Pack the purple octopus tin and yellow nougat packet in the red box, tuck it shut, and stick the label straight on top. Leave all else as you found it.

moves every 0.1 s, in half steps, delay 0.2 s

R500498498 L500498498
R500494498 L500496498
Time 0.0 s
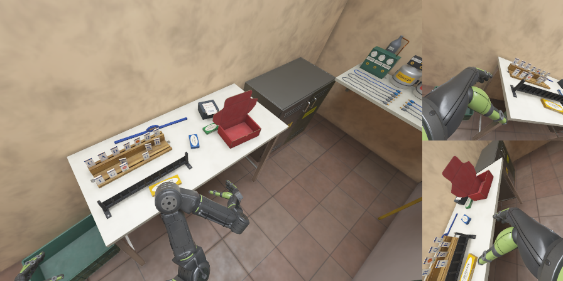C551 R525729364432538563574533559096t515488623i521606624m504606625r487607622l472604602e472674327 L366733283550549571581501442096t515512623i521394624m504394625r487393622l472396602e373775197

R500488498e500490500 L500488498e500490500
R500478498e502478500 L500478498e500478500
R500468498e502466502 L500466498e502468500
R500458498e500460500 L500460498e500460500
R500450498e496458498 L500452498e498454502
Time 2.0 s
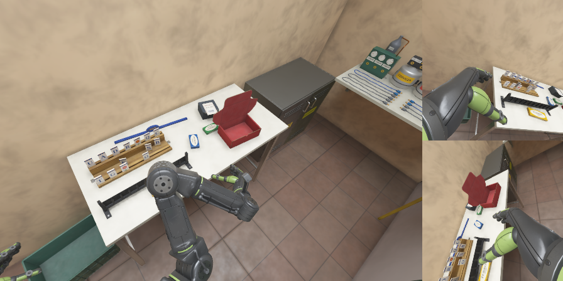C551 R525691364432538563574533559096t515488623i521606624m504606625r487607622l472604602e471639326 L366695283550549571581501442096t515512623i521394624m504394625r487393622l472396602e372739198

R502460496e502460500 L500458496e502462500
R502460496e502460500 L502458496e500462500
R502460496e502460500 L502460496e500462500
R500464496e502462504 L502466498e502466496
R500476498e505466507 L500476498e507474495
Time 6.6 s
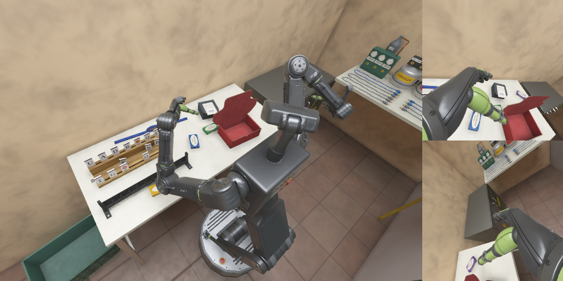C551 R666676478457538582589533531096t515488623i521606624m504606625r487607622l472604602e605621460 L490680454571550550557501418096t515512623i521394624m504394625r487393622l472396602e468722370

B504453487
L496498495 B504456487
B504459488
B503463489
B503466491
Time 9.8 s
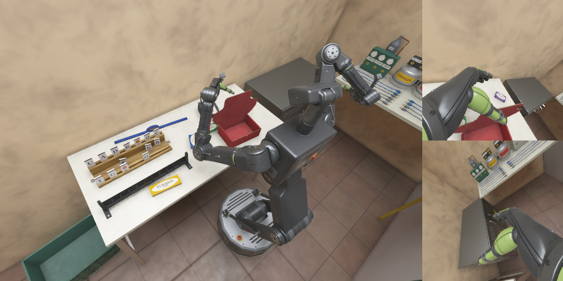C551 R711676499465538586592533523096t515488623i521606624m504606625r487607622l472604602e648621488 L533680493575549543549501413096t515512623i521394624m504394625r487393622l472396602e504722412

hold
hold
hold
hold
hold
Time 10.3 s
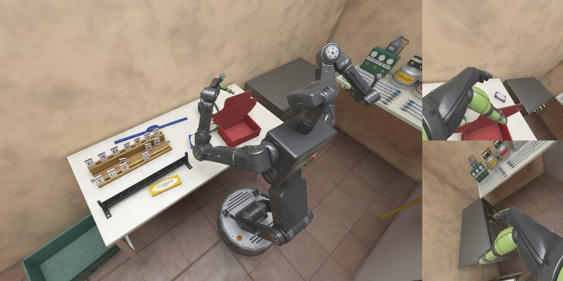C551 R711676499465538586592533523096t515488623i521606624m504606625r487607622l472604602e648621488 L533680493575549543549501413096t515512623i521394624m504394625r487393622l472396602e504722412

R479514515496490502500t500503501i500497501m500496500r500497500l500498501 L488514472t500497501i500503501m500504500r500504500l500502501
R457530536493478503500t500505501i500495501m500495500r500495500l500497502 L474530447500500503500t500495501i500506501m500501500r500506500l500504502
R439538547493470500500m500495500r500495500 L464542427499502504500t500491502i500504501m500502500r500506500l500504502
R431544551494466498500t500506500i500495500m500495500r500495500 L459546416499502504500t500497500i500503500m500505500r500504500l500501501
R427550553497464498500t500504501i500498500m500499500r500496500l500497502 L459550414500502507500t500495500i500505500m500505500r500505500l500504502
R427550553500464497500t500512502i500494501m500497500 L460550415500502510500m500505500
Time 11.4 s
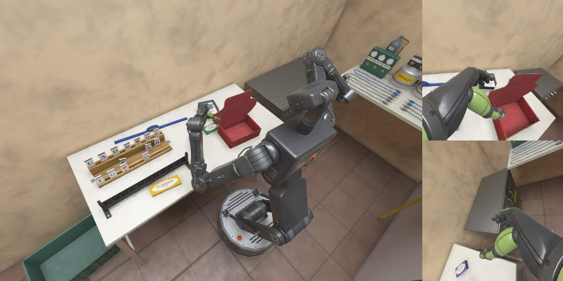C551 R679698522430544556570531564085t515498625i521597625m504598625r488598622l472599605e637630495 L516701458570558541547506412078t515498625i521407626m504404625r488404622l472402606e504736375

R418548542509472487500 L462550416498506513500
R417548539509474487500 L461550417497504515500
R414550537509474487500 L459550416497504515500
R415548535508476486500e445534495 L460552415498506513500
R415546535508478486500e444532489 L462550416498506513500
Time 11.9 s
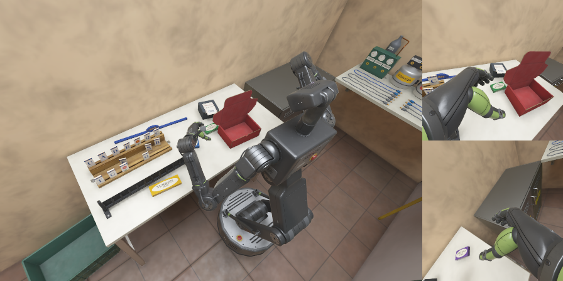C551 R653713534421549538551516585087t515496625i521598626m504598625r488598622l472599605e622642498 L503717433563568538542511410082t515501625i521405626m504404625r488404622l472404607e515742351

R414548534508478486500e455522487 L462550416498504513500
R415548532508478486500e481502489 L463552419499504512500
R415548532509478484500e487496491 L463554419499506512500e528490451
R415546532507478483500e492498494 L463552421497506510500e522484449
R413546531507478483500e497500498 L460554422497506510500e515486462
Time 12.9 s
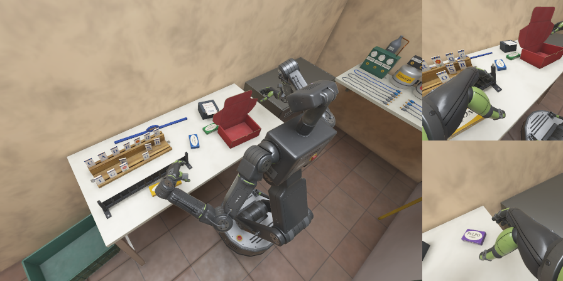C551 R604741553428568513510492599087t515496625i521598626m504598625r488598622l472599605e608651495 L479749390550581529528516405082t515501625i521405626m504405625r488404622l472404607e526737330

R413548531510476483500 L483522485497506508500
R416546531511476485500 L498504496
R430538526509482487500
R447528519508486489500e488532496
R473514510
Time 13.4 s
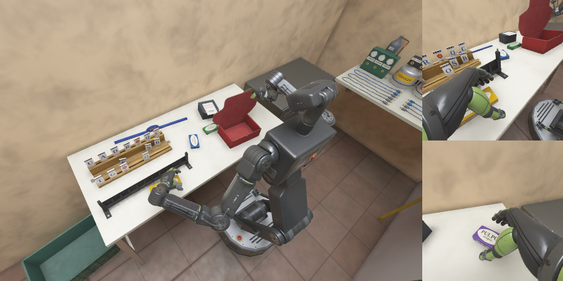C551 R582754560437577505489485598087t515496625i521598626m504598625r488598622l472599605e598664492 L474755386547585525523516404082t515501625i521405626m504405625r488404622l472404607e524736330

hold
hold
R503496500500500500500
hold
hold
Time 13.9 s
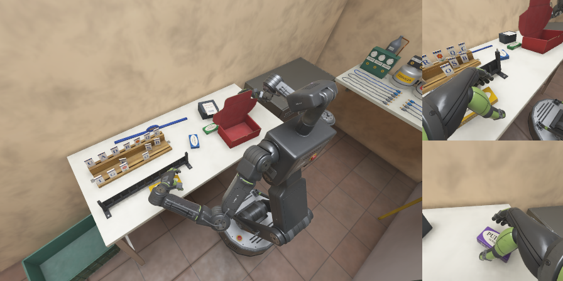C551 R576757562440580504483483597087t515496625i521598626m504598625r488598622l472599605e597668491 L474755386547585525523516404082t515501625i521405626m504405625r488404622l472404607e524736330

hold
hold
R506498499 L503496500
R506496499 L504494498
hold
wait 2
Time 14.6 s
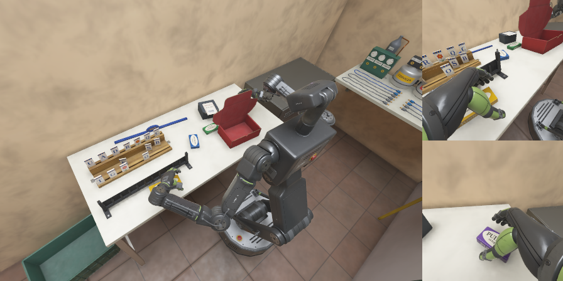C551 R577757562440580504483483597087t515496625i521598626m504598625r488598622l472599605e597668491 L475755386547585525523516404082t515501625i521405626m504405625r488404622l472404607e524736330

R508514506t500504500i500496500m500495500r500495500l500498501 L507508515t500498500m500501500r500503500l500501501
R512530511 L510518527t500490501i500504501m500503500
R511538508t500504500i500496500m500495500r500495500 L512526531t500498500i500501500m500501500
R506536502t500499500i500501500m500499500l501496502 L510532527t500490500i500506500m500503500
R503528500t500506500i500497500m500498500 L507534517t500501499i500498499m500501500
R501516498t500502500i500498500m500499500r500499500 L503530507500500500500t500493500i500502500m500504500
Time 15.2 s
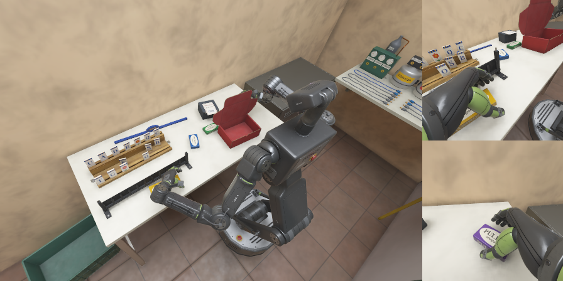C551 R578762564440580504483483597078t515500625i521594626m504593625r488594622l472597606e598673493 L476759390547585525523515404074t515495625i521407626m504406625r488406622l472405607e525738332

Rt499508501i500496500m500498500 L502522501t500507500i500498500m500499500
Rt498517501i500492501m500495500 L502514501t500506500m500499500
Rt498519500i500491501m500495500 L502506501
Rt497513500i500495500r500495500l500498501 Lt498507499
Rt495490498i500506499m500503500r499500500l499500500 Lt497507499
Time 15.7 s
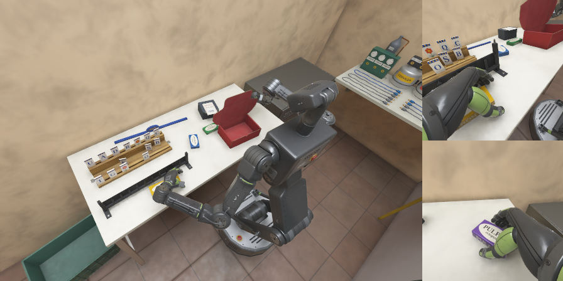C551 R578766564440580503483483597071t519504625i521590626m504590625r488592622l473594608e599677494 L476766393547585525523516404071t516494625i521407626m504408625r488406622l472405607e526740334

Rt494486498i500507499r500501500 L506504499500500500500t497508499
Rt494484498i500507499m500504500l500501500 Lt496509499
Rt493486498i500501500r500501500 L505504496
Rt495501500i500494500m500494500r500494500l500494501 Lt496509498
R504500495t496510500i500487500m500488500r500488500l500490501 L500500490t495509498
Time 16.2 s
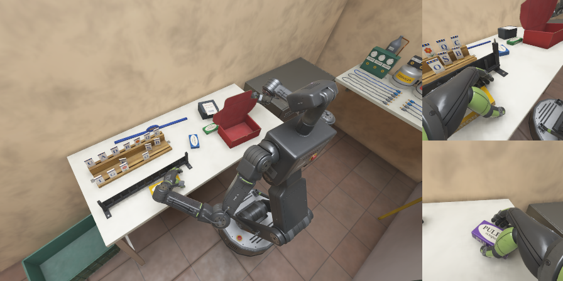C551 R578766565440580504484483597072t518505624i521593625m504591625r488592622l472593608e598677494 L476766393547585524523515404074t517496625i521407626m504407625r488406622l472405607e526740334

R504494495t497511500i500488500m500488500r500488500l500485501 L493494485t495509498
Rt497511500i500498500m500488500r500488500l500488500 L484494478t495507499
R503494500t500501500i500499500m500501500r500495500l500497500 L476496472t496503499
Rt501507500i500495500m500501500 L471496472t498501500
Rt502514499i500491500m500499499 L470496473t498499500
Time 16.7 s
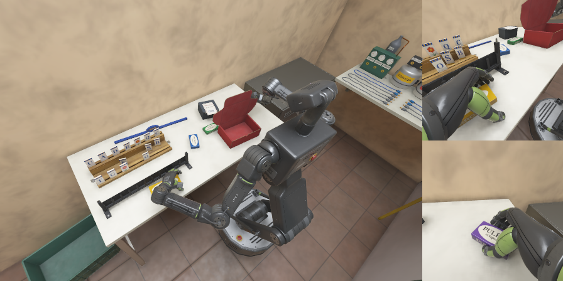C551 R578765564440580504483483597056t515511624i521584625m504579626r488578622l472577609e598676494 L473765390548585524523515404083t514505623i521407626m504406625r488406622l472405607e523738333

Rt502517498i500491499m500496499 L472498474t499497501m500501500
R503494500t502518498i500488499m500494499r500498500l500498500e503494502 L472498474t499497501
R503482500i499487499m500493499r500497500l500497500e505484504 L473498476t499496500
R504466501m500492499e504470501 L476498478t499497500m499501500
R510450503500492500500t501517497m501490498l500497500e512458504 L478496479t499497500
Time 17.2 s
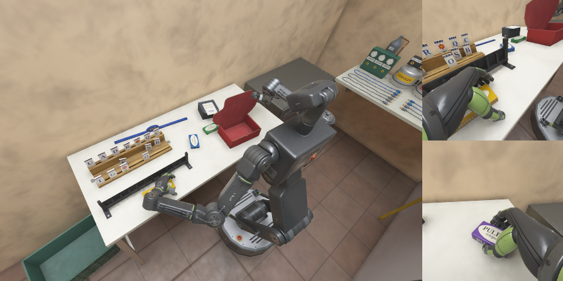C551 R578765564440580504483483597053t515514624i521583625m504581625r488577622l472579609e598675494 L465765383548584525523515404081t514503624i521407626m504407625r488406622l472405607e518734333

R519442504500484500500t500518497m501489498r500497499e522462514 L477496481
R532456511500476500500i500497500m501488498r500496499l500498500e534480525 L482496484t500499500m500502500
R539476514500468500500t498516498i500497500m501489498r500497499 L487496488t501500500
R544486514499464502500e543522533 Lt502500500
R542484513499464502500e536532529 L500496497
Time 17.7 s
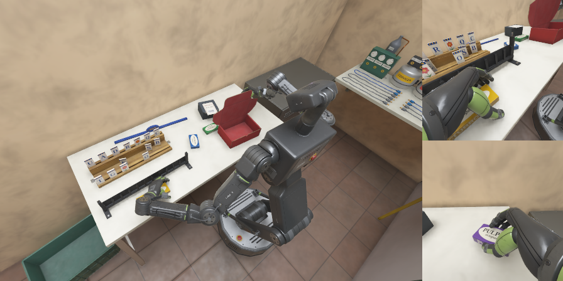C551 R582753565440580498473482595045t518516624i520571625m504581626r487577622l472575609e603667496 L458765378548584525523515404077t513499624i521407626m504407625r488406622l472405607e512730334

R542484510500464500500
R540484509500464500500 Lm500499500
R536486509500470500500 L503498500
R529490508502478501500t497516497i500500499m501488497r501497500
R516492505500488503500
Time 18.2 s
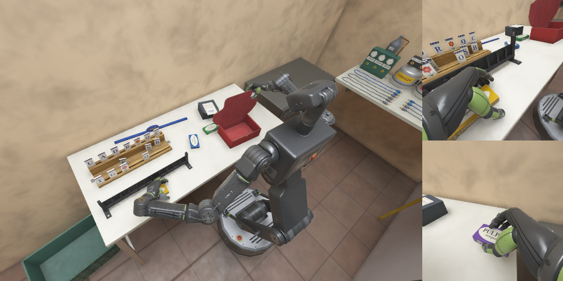C551 R594750568445580475440483578044t518516625i520569625m504581626r487577621l472574609e617675506 L457765377547585525523515404076t515499624i521407626m504408625r488406622l472405607e511729335

hold
R501496498500500500500
hold
R503498500
L502496504499492502500
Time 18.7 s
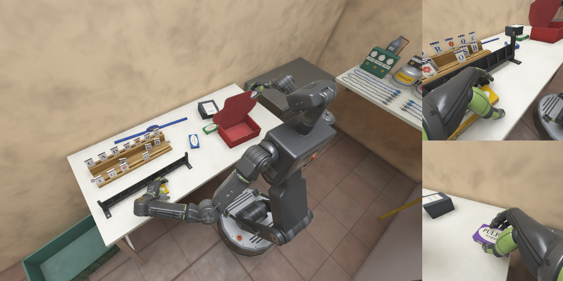C551 R597749568447580471434483573044t517516625i521569624m504581626r488577622l472574609e620677507 L457765377547585525523515404077t515499624i521407626m504407625r488406622l472405607e511729335

L500498507498480503500
Rt496516497 L496500505496474505500
L491498499494472508500
L481496486494474508500
L470496476494480508500
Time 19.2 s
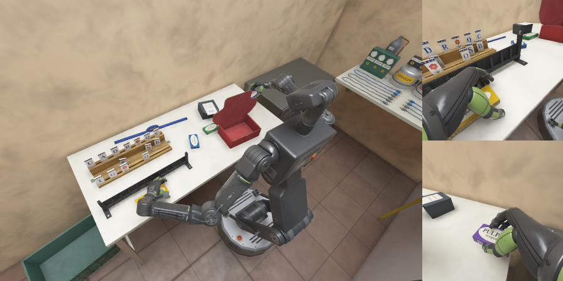C551 R597749568447580471434483573044t516516625i521569624m504581626r488578622l472574609e620677507 L456765378541587529537514408077t515499624i521407626m504407625r488406622l472405607e517733332

L464498471495490506500
L463498473
L466498475498504503500
L469498478498506503500
L477498481498506503500
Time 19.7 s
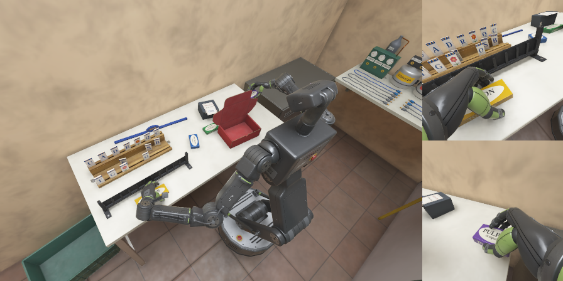C551 R597749568447580471434483573045t515515624i521569624m504581626r488578622l472574609e620677507 L447766373533589530547512413077t515499624i521407626m504407625r488407622l472405607e514730332

L483496485
Rt499517497l500499500 L493496493499502502500
L500498497
hold
hold
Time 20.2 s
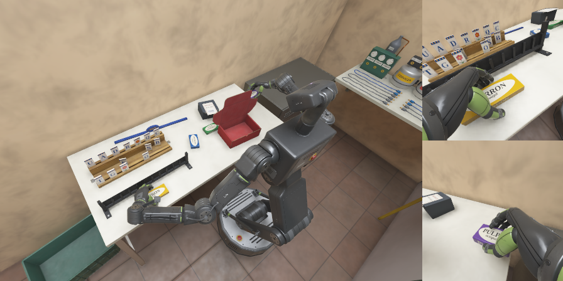C551 R597749568447580471434483573045t515515624i521569624m504581626r488578622l472574609e620677507 L441766368532591528543512410077t516499624i521407626m504407625r488406622l472405607e507725334

Lt499501500
Re485518494
Re471540486 Le499500502
Re469550485
Re475550484
Re478552482
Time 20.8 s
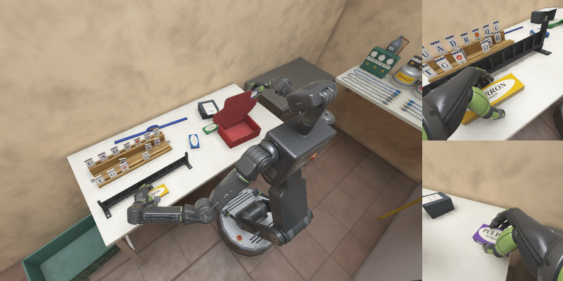C551 R597749569447580471434483573045t516515624i521569624m504581626r488578622l472574609e615684505 L441766368532591527543512410078t515500624i521407626m504407625r488406622l472405607e507725334

Re485556484 Lt500499500
Re490556483
Re496556485
Re500556483
Re506556485
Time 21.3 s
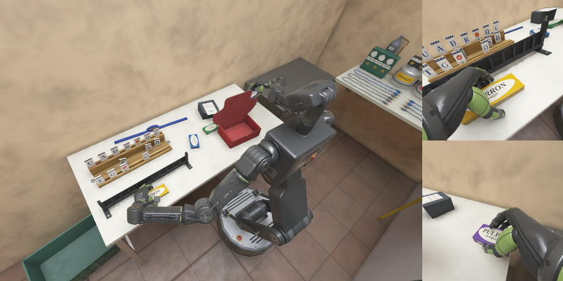C551 R597748569447580471434483573045t516515624i521569624m504581626r488578622l472574609e611695502 L441766368532591527543512410077t515499624i521407626m504407625r488406622l472405607e507725334

Re511552485
Re517552487
R503500500e521550488
Re524548488
Re530546489
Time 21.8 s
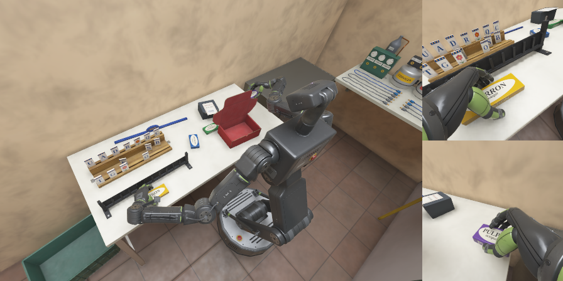C551 R597749569448580471434483573045t516515624i521569624m504581626r488578622l472574609e615713497 L441766368532591527543512410077t515499624i521407626m504407625r488406622l472405607e507725334

Re534544490
Re537542493
Re540538492
Re545534493
Re548530495
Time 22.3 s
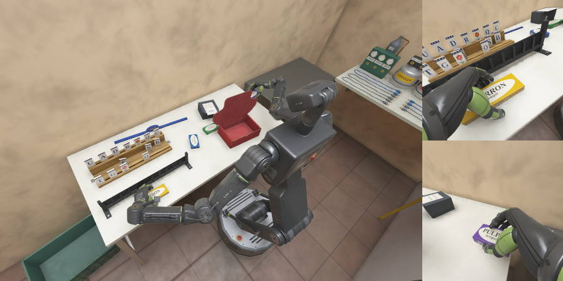C551 R597749569448580471434483573045t516515624i521569624m504581626r488578622l472574609e622723495 L441766368532591527543512410077t515499624i521407626m504407625r488406622l472405607e507725334

Re552526496
Re548520498
hold
R503498500499500502500
R501496498
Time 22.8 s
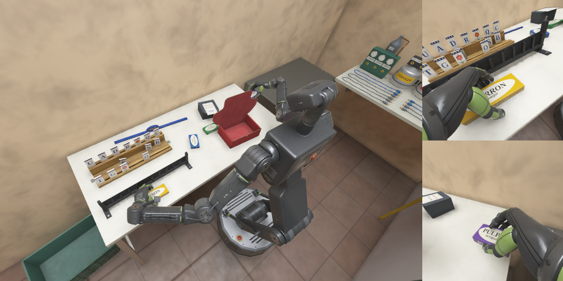C551 R597749569448580472434483573045t516515624i521569624m504581626r488578622l472574609e635731494 L441766368532591527543512410077t515499624i521407626m504407625r488406622l472405607e507725334

hold
Lt499500500
Lt499489500i500509500m500511500r500511500l500516502
Lt500487500i500510500m500512500r500512500l500518502
Lt500488500i500510500m500512500r500512500l500516501
Lt500489500i500496500m500512500r500512500l500505500
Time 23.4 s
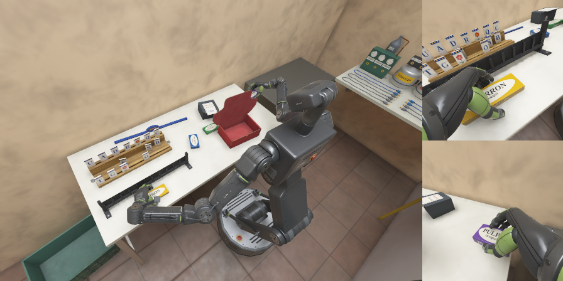C551 R597749569447580471434483573045t516515624i521569624m504581626r488578622l472574609e636731494 L441766368532591527543512410068t515494624i521411626m504412626r488412622l472414609e507725334

Lt499500500i500499500m500501500r500503500l500496500
Lt500493499i500503499m500500499
Lt501486498i500509499m500502498r500497500
Lt501483498i500509500m500504499r500501500
Lt501483498i500510500m500508499l500501500
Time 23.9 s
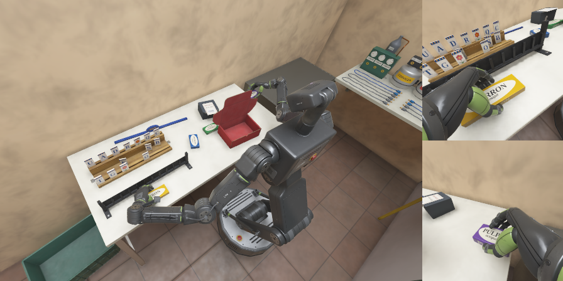C551 R597749569447580471434483573045t516515624i521569624m504581626r488578622l472574609e636731494 L441766368532591527543512410057t515488624i521414626m504419626r488422622l472420609e507725334

Li500511499m500509499l500504500
Lt501484498r500503500
Rt500516497 L503496500
hold
L504492498
L506482495
L510464490t501483497i499508500m501506499r500502499
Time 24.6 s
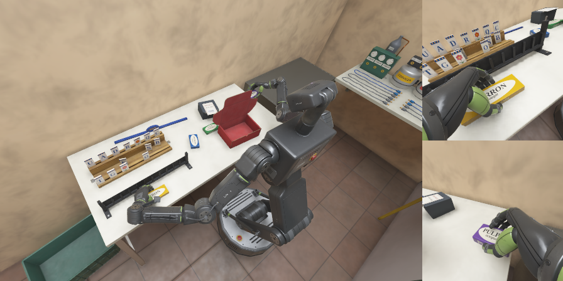C551 R597749569447580471434483573044t516516624i521569624m504581626r488578622l472574609e636731494 L441766368532591527543512410051t515485624i521418625m504421625r488423622l472423609e507725334

L524448495
L545440516
R506496492 L565442537
R511494481e509518484 L575446554
R518488458499500502500t498516497e522538469 L578452563
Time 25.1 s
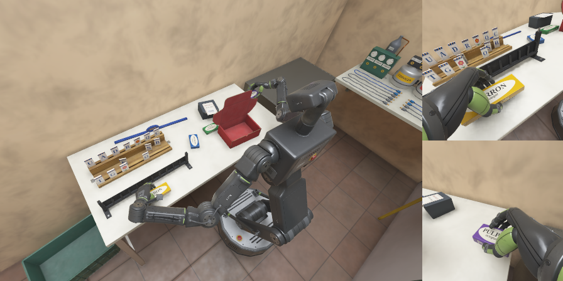C551 R597748568447580471434483573044t517516624i521569624m504581626r488577622l472574609e636731493 L448755370532591527543512410050t515484624i521418626m504421625r487424621l472423609e515728329

R529480429e531554451 L578454569e537522493
R536476410499500504500e539560439 L577454568498500499500
R537474404e551556436 L577456571497502500500
R537474404498500503500e547546438 L577460575497504500500
R538474407e553538440 L575464577496504499500
